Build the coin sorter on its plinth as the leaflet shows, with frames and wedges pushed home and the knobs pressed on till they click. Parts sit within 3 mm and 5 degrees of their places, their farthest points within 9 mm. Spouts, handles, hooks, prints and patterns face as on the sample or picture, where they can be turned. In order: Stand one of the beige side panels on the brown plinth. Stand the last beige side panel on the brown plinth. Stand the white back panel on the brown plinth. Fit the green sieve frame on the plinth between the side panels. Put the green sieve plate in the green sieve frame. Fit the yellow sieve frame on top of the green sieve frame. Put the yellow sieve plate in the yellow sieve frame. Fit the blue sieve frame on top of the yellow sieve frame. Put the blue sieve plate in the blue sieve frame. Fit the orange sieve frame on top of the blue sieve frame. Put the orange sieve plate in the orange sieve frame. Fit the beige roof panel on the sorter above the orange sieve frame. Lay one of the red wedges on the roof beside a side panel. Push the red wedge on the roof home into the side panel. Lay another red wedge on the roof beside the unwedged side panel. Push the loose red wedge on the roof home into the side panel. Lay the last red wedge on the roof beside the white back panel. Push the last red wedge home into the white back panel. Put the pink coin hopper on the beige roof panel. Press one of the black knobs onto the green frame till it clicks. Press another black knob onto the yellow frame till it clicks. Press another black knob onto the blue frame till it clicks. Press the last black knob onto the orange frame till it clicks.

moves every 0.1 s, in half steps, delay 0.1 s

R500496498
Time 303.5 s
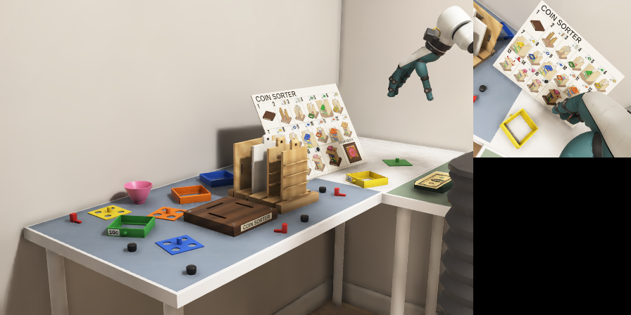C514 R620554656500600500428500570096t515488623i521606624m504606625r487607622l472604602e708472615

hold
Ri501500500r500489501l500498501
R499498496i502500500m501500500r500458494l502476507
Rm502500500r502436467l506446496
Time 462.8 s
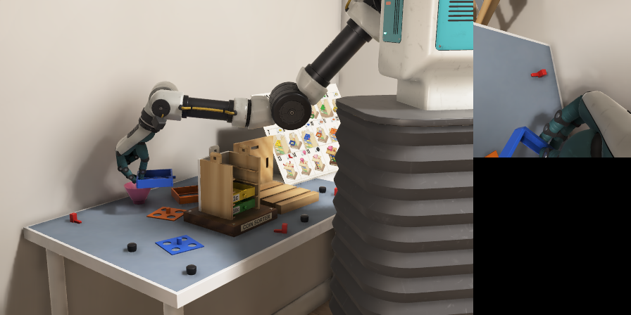C514 R433601610511598518401513490000t515539624i524554626m506554625r490542556l478541551e530552591

B529551477
B531554475
B531554475
B530552476
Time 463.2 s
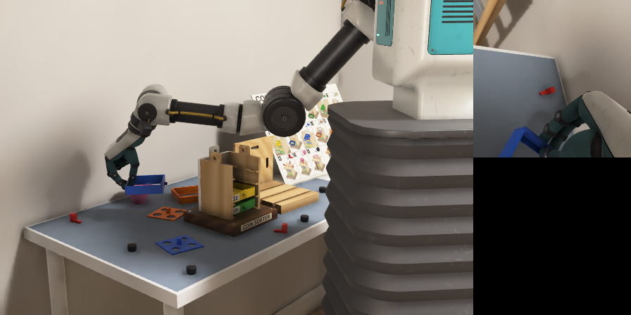C514 R429600596513598518401513497000t515539624i524554626m506554625r490542556l478541551e524552572

B527548477
B523541480
B519533485
B513524489
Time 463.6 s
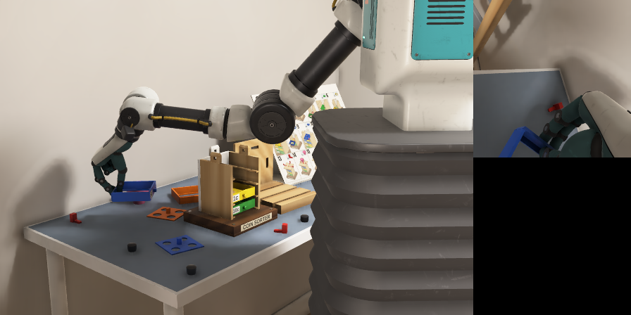C514 R424601584514597517401513505000t515539624i524554626m506554625r490542556l478541551e517552552

B507513494
hold
hold
hold
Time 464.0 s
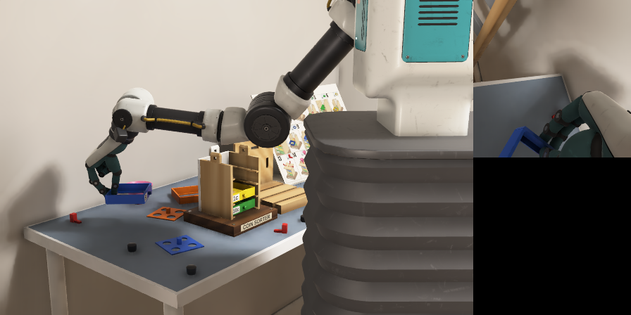C514 R423600581514597517401513506000t515539624i524554626m506554625r490542556l478541551e516552549

hold
hold
hold
hold
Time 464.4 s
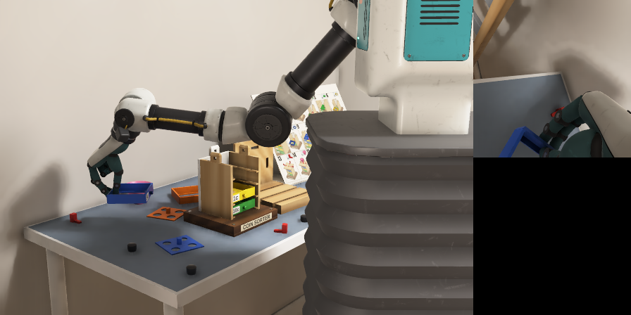C514 R423601582514598517401513506000t515539624i524554626m506554625r490542556l478541551e516552549

hold
hold
R502512500
R502528500499500502500
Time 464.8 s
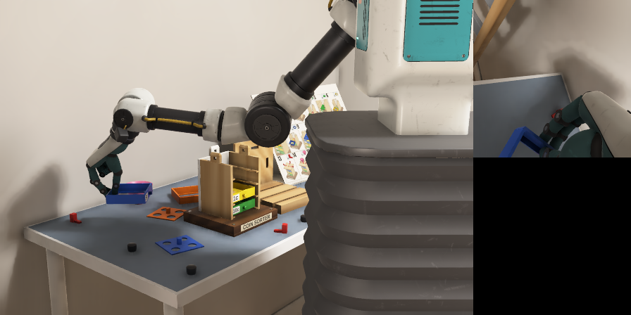C514 R423601582514598517401513506000t515539624i524554626m506554625r490542556l478541551e516552549

R504550499
R504562501499500504500
R504556501
R502538501
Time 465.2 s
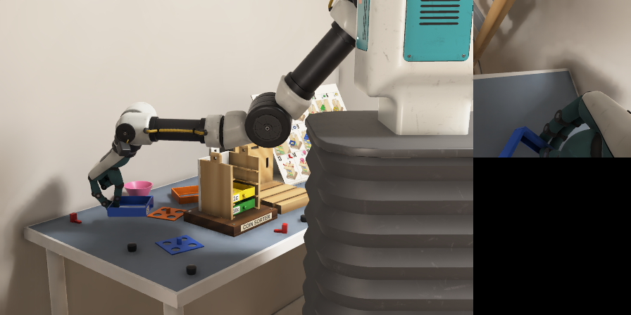C514 R423610582513598516401512506000t515539624i524554626m506554625r490542556l478541551e516552548

R501518498t501511496m500496498r500501500l500501500
R501504498
hold
hold
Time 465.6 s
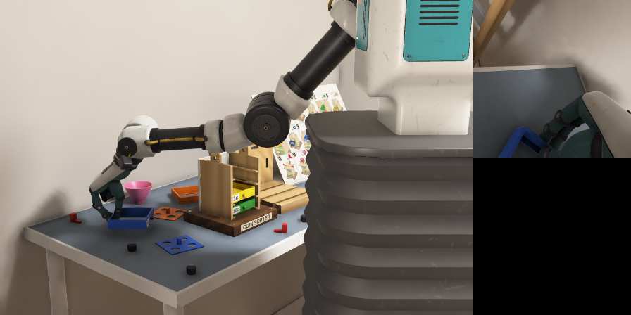C514 R423616582512598516401511506000t515539624i524554626m506554625r490543556l478542551e515552547

hold
R503508497500500502500
R503520497
R503524495500500502500
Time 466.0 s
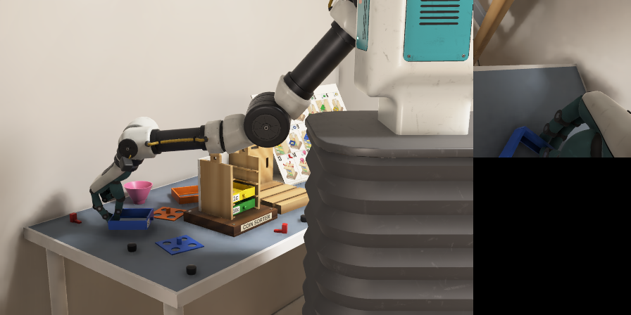C514 R423618582511598516401510506000t515539624i524554626m506554625r490543556l478542551e515552547

R500516498
R501508498
hold
hold
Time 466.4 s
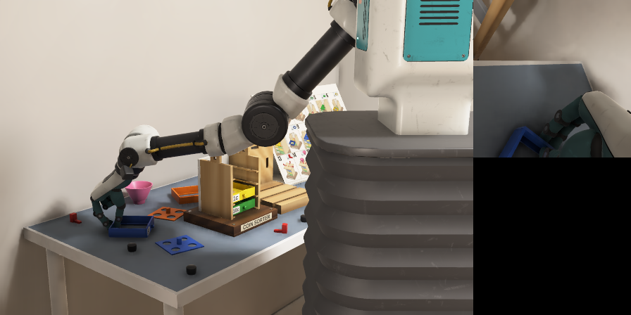C514 R423622582511598516401510506000t515539624i524554626m506554625r490543556l478542551e514551547

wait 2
R502496500t501508497i499495498m500497499
Rt500503499i500498499m500499499
Rt500499500i500501500m500501500
Rt500497500i500504500m500503500
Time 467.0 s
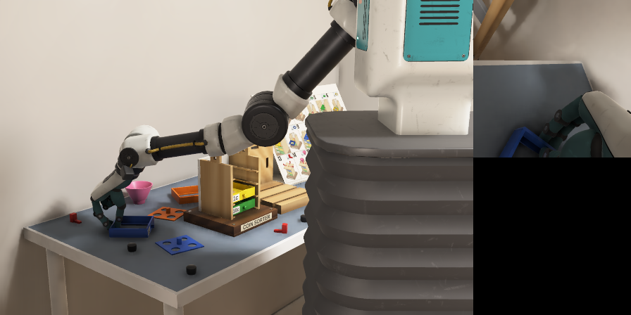C514 R423622582511598516401510506001t515538624i524554625m506554625r490543556l478542551e514551547

Rt500495500i500505500m500505500
Rt500492500i500509500m500508500r500499502l501498502
Rt500495500i500507500m500506500r500498506l500499503
Ri500504500r500499505l500499504
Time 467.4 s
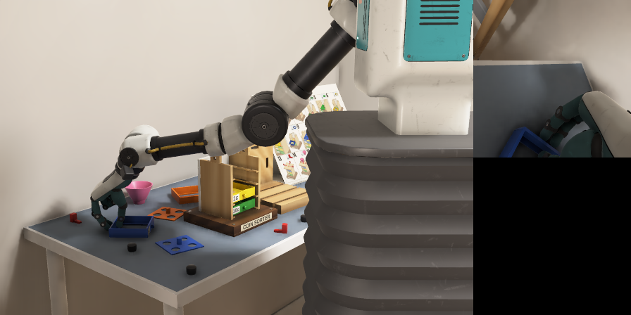C514 R423622582511598516401510506014t515532624i524561625m506561625r490542557l478541552e514551547

R501494498r500499503l500499503
R501482496r500500502l501498504
R499468494r500500502
R498456492r500500502l501499503
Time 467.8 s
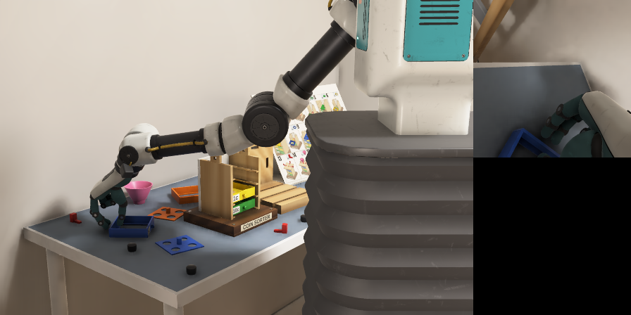C514 R423620582511598516401510506017t515531624i524563625m506563625r490541562l478539557e514551547

R500454490r500500502
R510464489499500504500r500500502l500500502
R527476492498500509500r500500502
R556488493498498517500
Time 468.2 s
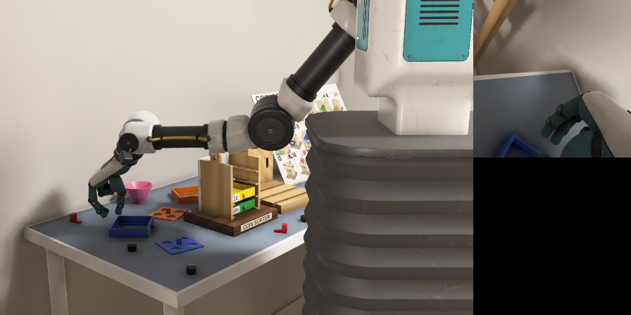C514 R423612580509598516400508506017t515531624i524563625m506563625r490541565l478539559e517553547

R578492492497498523500r500499501
R590496489494498526500l501500500
R585496488493498524500
R565496488496498519500
